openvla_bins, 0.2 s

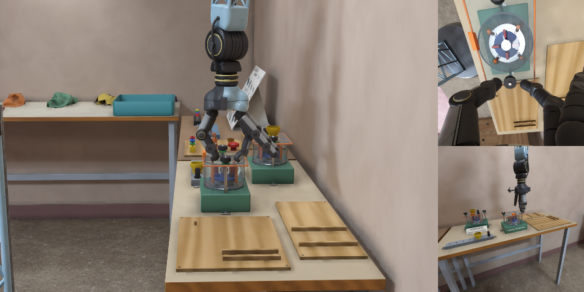R 19 19 1596, 0 98 20, 99 3 -13, 37, tips 0 -31 176, 30 123 159, 0 29 178, -30 123 158. Camera 484, 0 -98 -20

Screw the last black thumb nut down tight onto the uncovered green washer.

128 128 128 128 128 128 58 128 129 128 128 128 128 128 126 128 128 129 127
